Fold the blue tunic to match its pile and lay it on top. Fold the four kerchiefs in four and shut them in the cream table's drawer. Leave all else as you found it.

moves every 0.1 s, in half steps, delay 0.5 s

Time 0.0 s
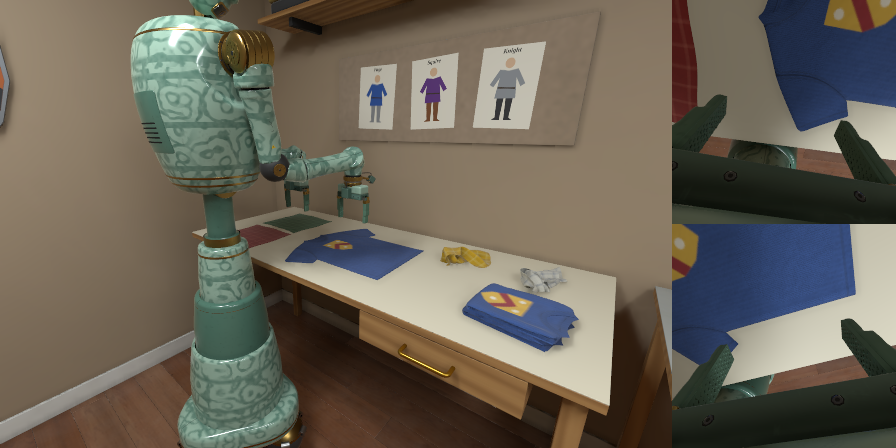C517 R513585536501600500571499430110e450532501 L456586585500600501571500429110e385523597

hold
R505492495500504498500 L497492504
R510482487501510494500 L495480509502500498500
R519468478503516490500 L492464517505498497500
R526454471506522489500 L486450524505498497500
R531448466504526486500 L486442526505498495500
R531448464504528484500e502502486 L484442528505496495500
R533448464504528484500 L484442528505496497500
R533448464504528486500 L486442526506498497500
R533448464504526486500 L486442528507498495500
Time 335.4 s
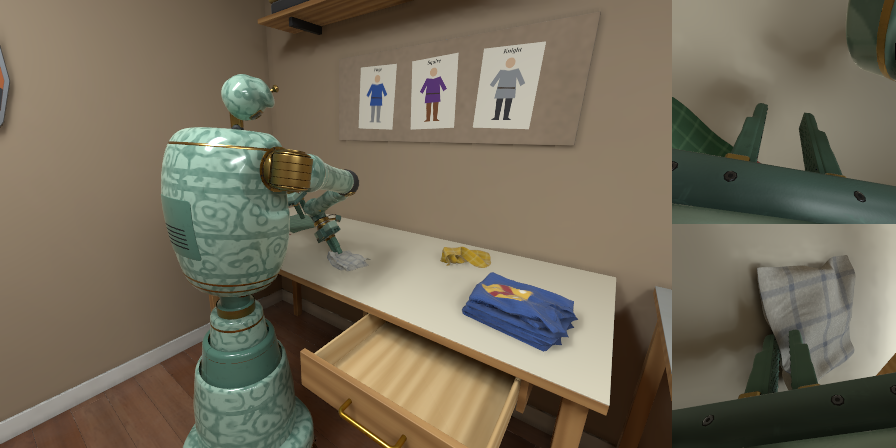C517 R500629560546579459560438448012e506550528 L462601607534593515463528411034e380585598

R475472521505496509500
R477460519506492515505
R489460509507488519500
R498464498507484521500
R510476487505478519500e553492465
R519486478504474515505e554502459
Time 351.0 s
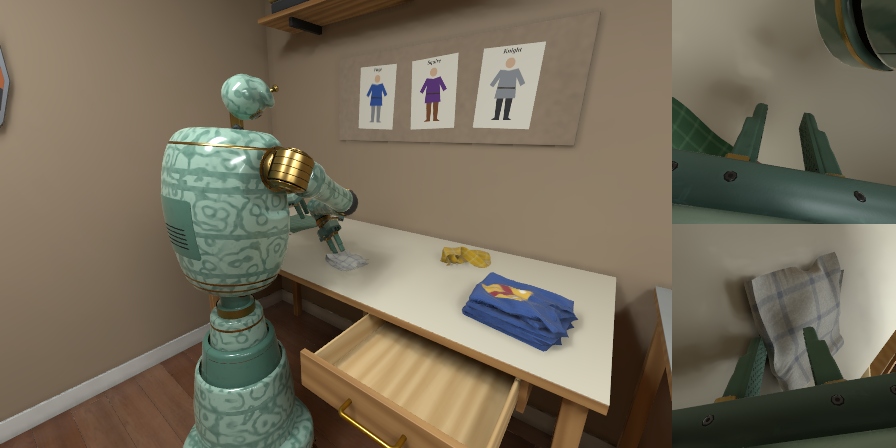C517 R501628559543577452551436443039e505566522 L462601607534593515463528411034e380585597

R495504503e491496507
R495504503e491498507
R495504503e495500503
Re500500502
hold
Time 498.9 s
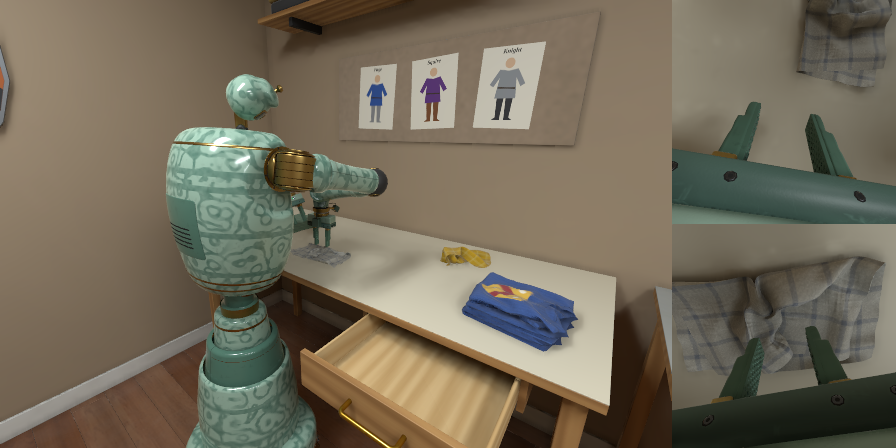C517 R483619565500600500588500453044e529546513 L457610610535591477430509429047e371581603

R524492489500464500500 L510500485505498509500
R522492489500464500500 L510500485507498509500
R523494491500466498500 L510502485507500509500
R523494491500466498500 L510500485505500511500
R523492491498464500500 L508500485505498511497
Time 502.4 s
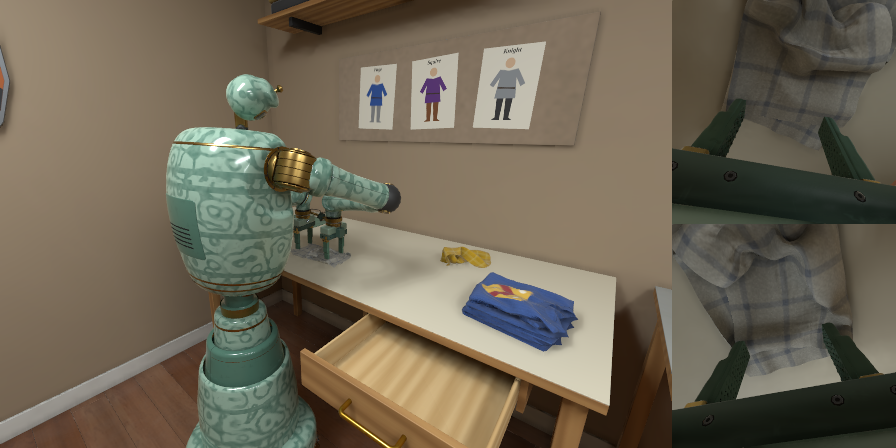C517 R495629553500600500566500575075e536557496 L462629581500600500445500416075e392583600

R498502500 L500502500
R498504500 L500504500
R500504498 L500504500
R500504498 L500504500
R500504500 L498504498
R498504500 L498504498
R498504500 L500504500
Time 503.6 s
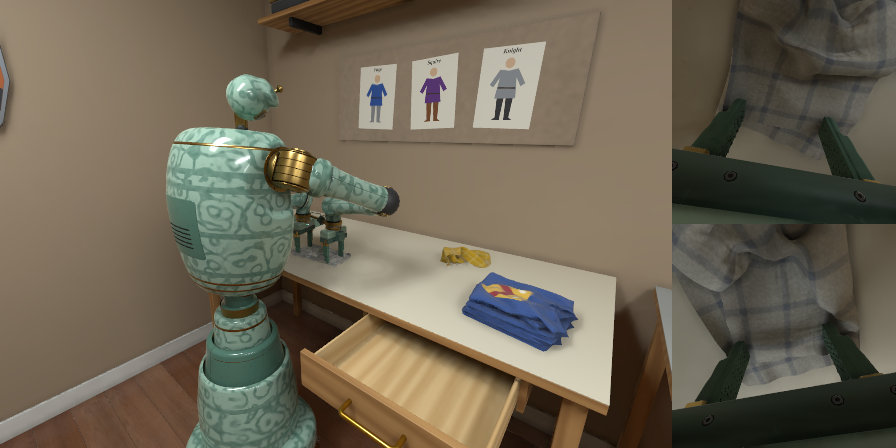C517 R495632553500600500566500575075e535560496 L462632581500600500446500416075e392585598

R505504495 L495504503500502500500
R507504493 L493504505500504502500
R509504491 L493504507500506502500
R512504490 L491504507500508500500
R514506490 L489504507500508500500
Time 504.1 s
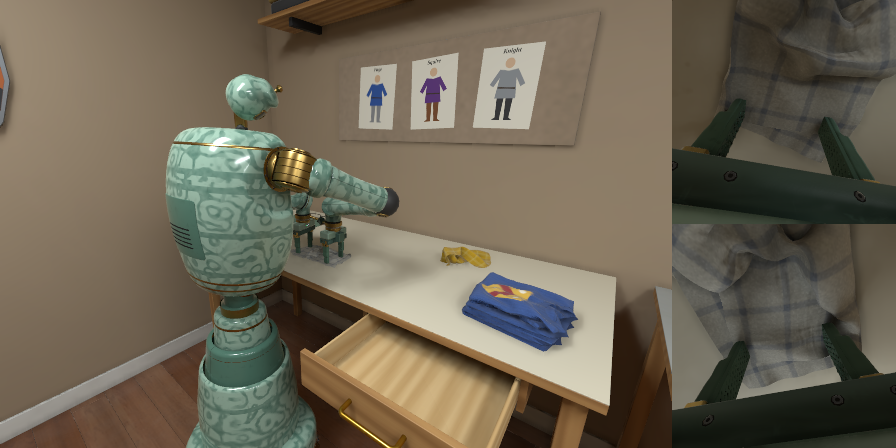C517 R495632553500600500566500575075e535560496 L462632581500600501445501416075e392586598

R512504490 L489506509500508502500
R512504488 L491506509500508502500
R514506490 L491504507500508500500
R511506491 L491506507500506500500
R509504491 L491506507500504502500
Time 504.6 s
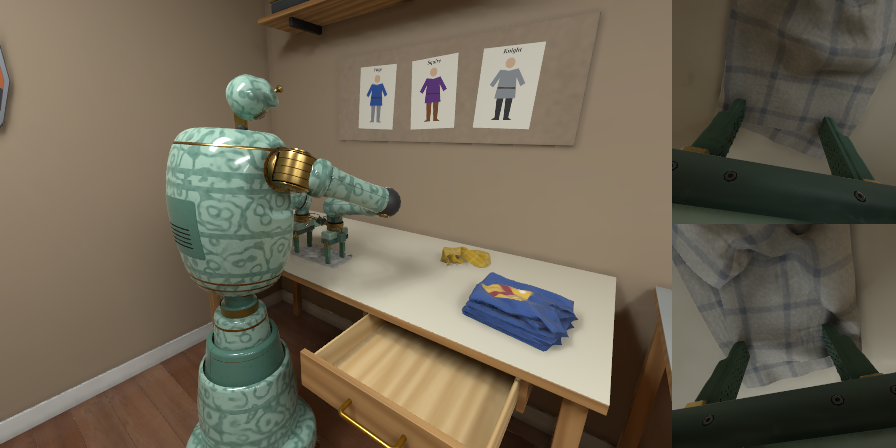C517 R497632551500600500567500575075e537559494 L460632583501600501441501420075e389585599

R509504493 L493506505500504502500
R507506495 L494504503
hold
L498506502
hold
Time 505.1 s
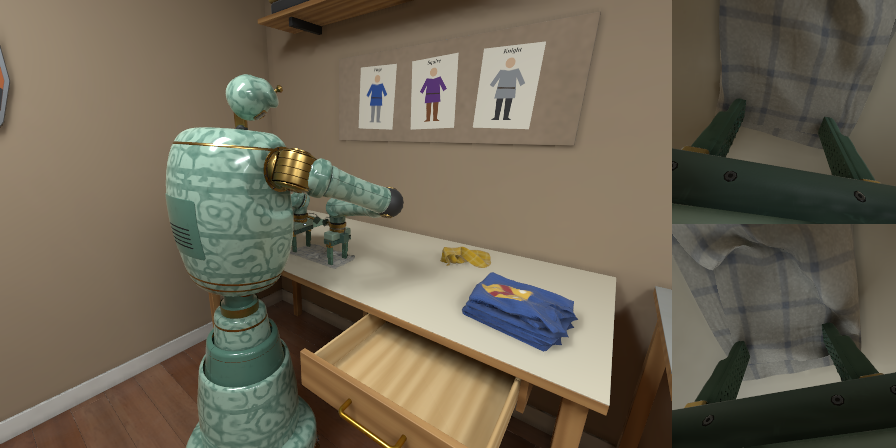C517 R499632549500600500566500575075e538559491 L458632584501600500436501424075e388585600

hold
R502494498
R500486498
R497486504500510500500
R495490507498522500500
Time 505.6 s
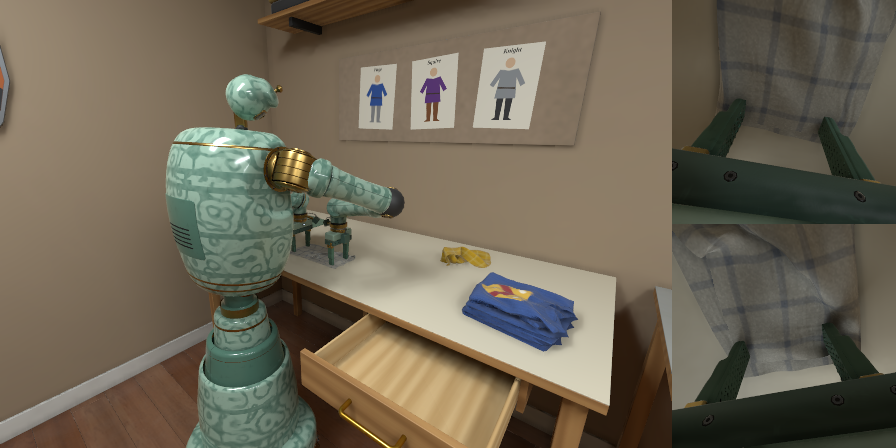C517 R500632549500600500566500575075e538559490 L458632585500600500434501425075e387585600

R493496507498528500500
R493498507500528500500
R493500509500530500500
R493502509500528500500
R495508505500518500500
R498512502500508500500
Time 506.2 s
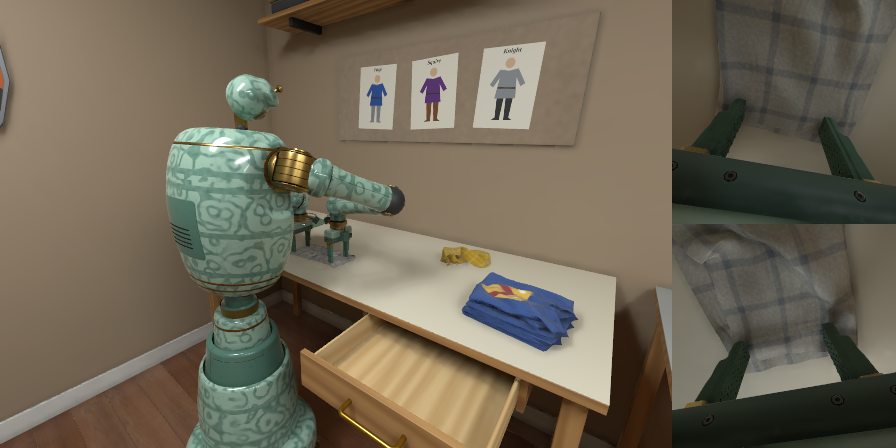C517 R499630549500600499574500567075e538557492 L458632585500600500434501425075e387585600

R500510500
hold
R500500500
hold
hold
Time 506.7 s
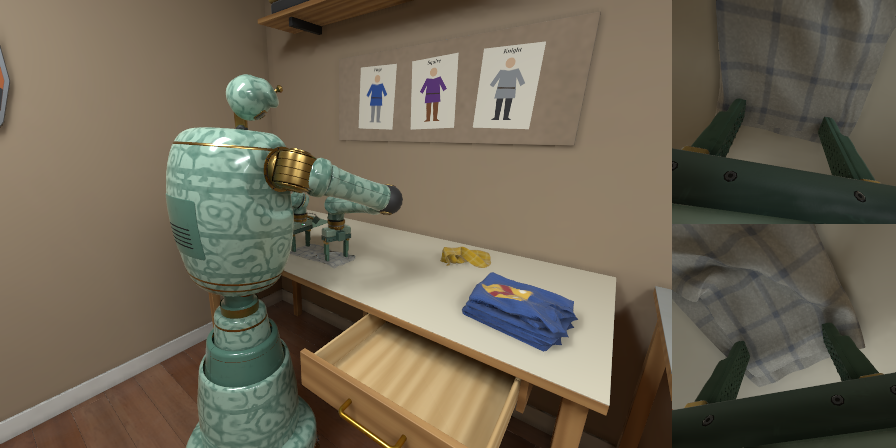C517 R498631551500600499587500550075e537558494 L458632585500600500434501425075e387585600

R498498502502502498500
R495496503
R498498502502500498500
hold
R500504500
hold
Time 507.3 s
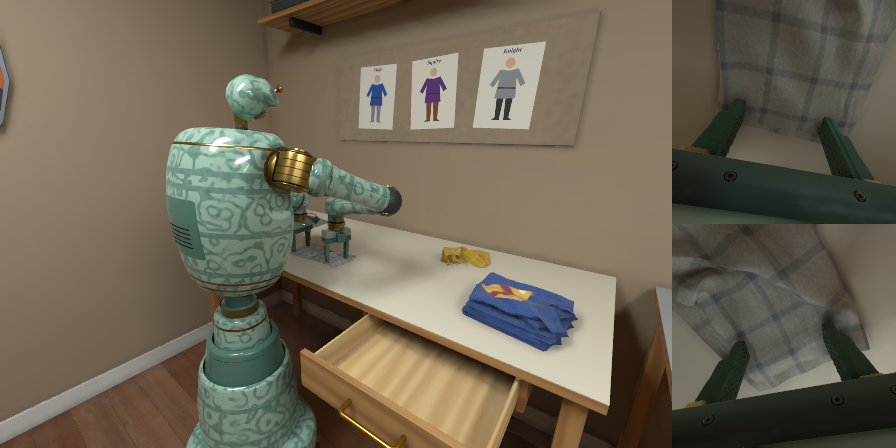C517 R498632551500600500587500548075e537558494 L458632585500600500434501425075e387585600

R500502500500496500500
R502502498500492500500
R503504494500484500500
R505504493500476500500
R507504491498470500500
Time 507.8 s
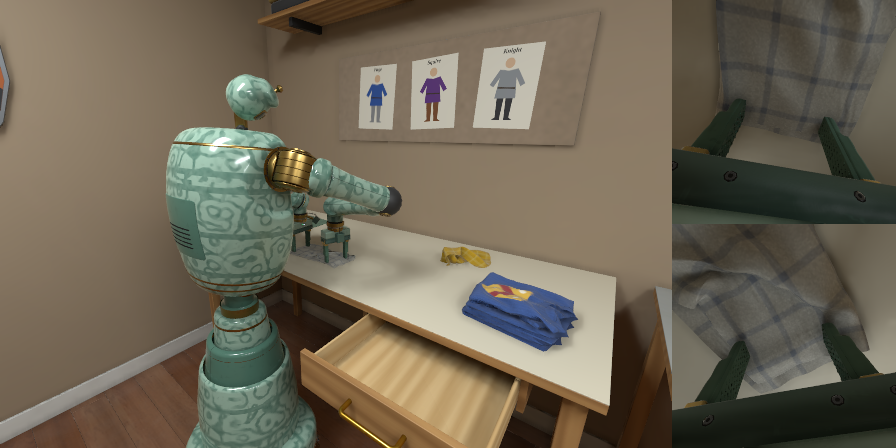C517 R497632551501600501588498548075e537559494 L458632585500600500434501425075e387585600

R510502489498466500500
R512502490500464498500
R512502490500464498500
R509502491500468498500
R509502493500474500500
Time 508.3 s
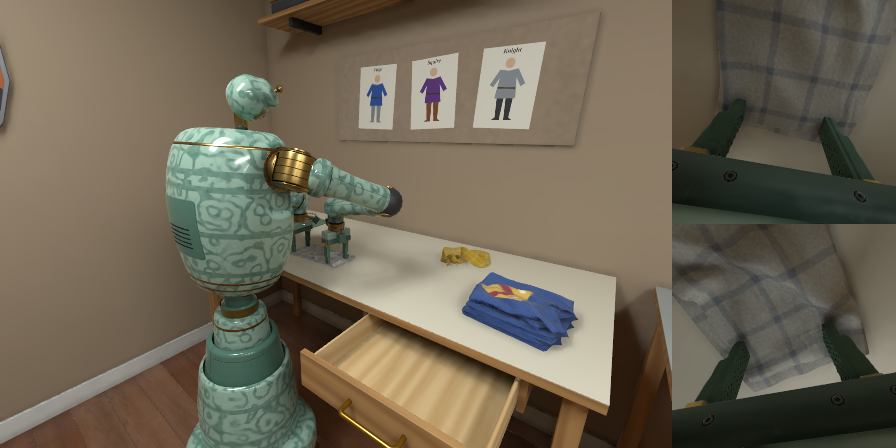C517 R498632550501600501580499560075e537559493 L458632585500600500434501425075e387585600

R507504495500480500500
R506502497500488498500
R504502499500494498500
hold
hold
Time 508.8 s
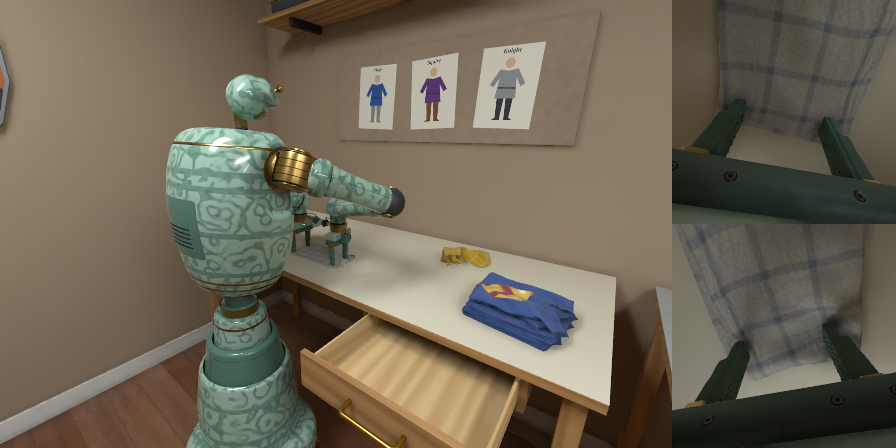C517 R500632548500600501556499583075e539559489 L458632585500600500434501424075e387585600

hold
L498504500
R502504500
R504504501500498498500
R506502503500496498500 L496504499500498500500
R509502507500492498500 L496502497500494500500
R512502512502490500500 L497504494500490502500
R514502516502486500500 L495504491500486502500
R516502518500482498500 L495504489500482500500
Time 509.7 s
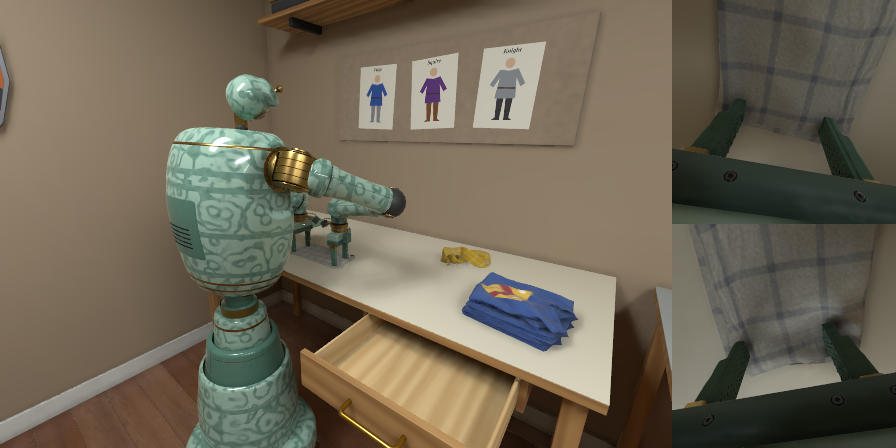C517 R501632548500600501551499586075e539559489 L458632585500600500435501424075e387585600

R519502523500480498500 L496504487500480500500
R520502527502478498500 L496504485500478502500
R520502529502476498500 L498504484500476502500
R522502533502474500500 L499504482500474500500
R521502535502470500500 L499502480500470500500
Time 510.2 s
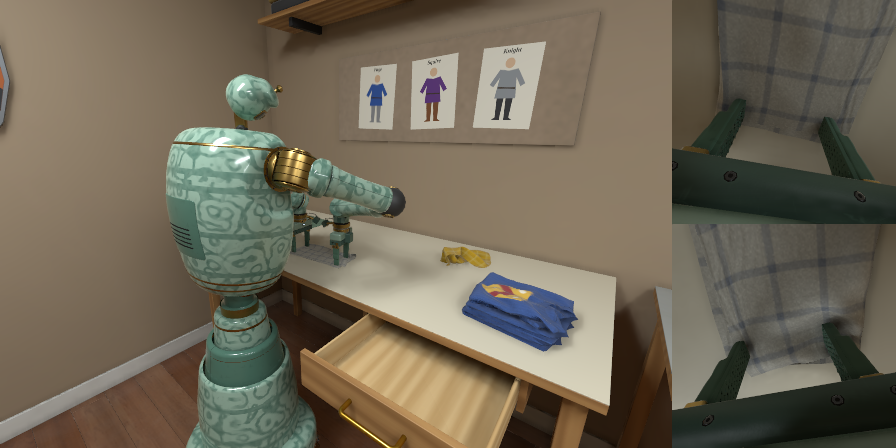C517 R503632550500600501542499591075e538558491 L457632584500600501442501419075e387585600

R521502535502470498500 L501504478498470500500
R521502537502470498500 L503504478498470500500
R521502539502468498500 L503502478500468502500
R517502539502468500500 L505504477500468502500
R515502538502470500500 L505504477500470500500
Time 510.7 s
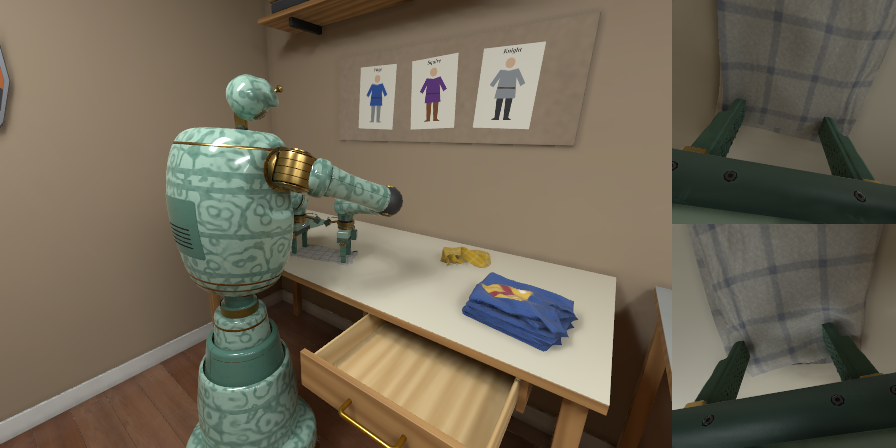C517 R508632558500600501521499598075e537559495 L457632580500600501461501408075e388585599

R513502538502472498500 L507502479500470500500
R511502536502472498500 L509502481500472500500
R509502534502474500500 L511504481498474500500
R508502529502476500500 L511502481498476500500
R504502527502480500500 L508502483500478500500
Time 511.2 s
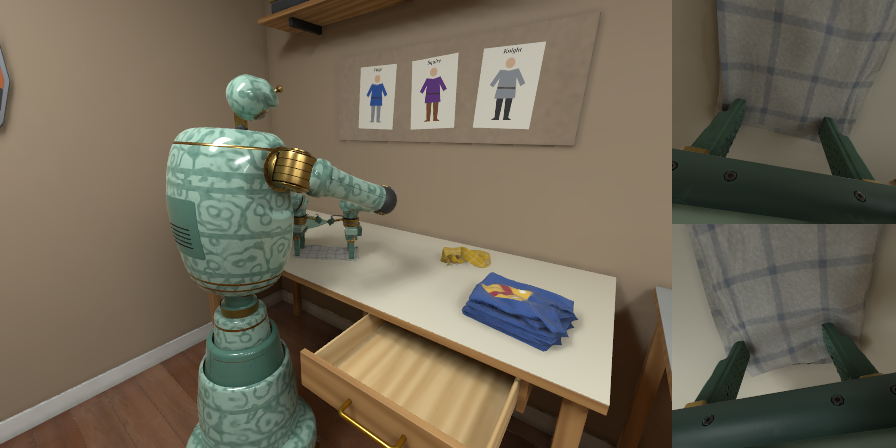C517 R513632567500600501495499600075e534559500 L458632575500600501486501401075e390586598

R503502523502482500500 L510504485500480500500
R503502519502484500500 L508502489500484500500
R502502516502488500500 L505502491500488500500
R500502512502492500500 L505504493500492500500
hold
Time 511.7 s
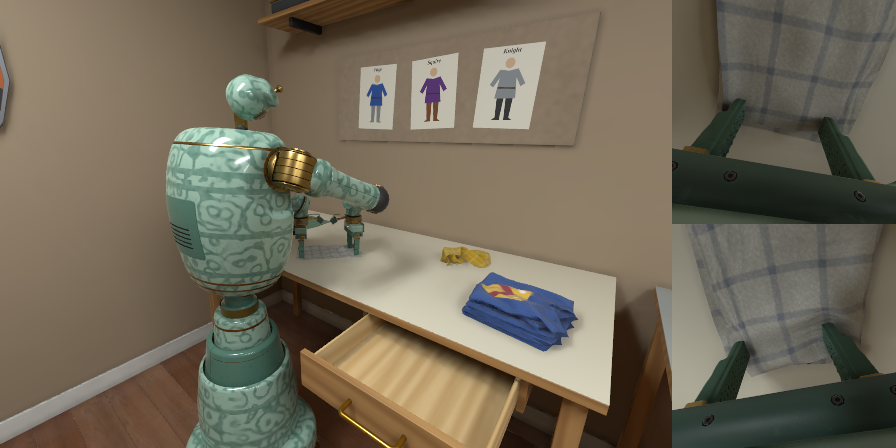C517 R516632577500600501468499595075e528560508 L461632570500600500514500401075e394586597

R499502504502498500500 L500502498500498502500
hold
hold
hold
R500486500502500500497 L500486500500500500497
